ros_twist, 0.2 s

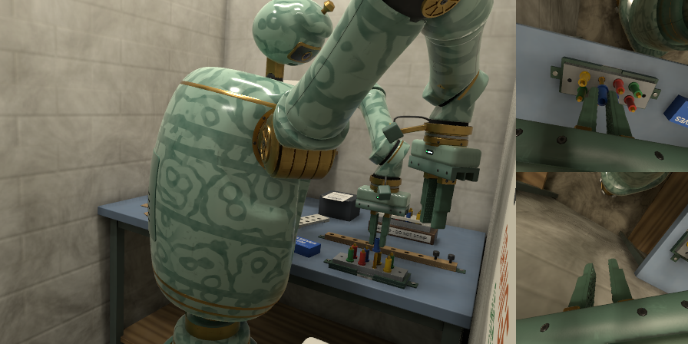R 313 -288 1030, -1 0 -100, -1 100 0, 19. L 375 -17 892, 0 0 -100, -74 67 0, 12. Base. Camera -96 -852 1203, 20 96 -18, 98 -19 7

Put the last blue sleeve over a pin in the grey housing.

right_twist: {linear: {x: 0.000, y: 0.000, z: 0.000}, angular: {x: 0.00, y: 0.00, z: 0.00}}
right_gripper: {position: 0.019}
left_twist: {linear: {x: 0.002, y: 0.000, z: -0.020}, angular: {x: 0.00, y: 0.00, z: 0.00}}
left_gripper: {position: 0.001}
cmd_vel: {linear: {x: 0.000, y: 0.000}, angular: {z: 0.00}}
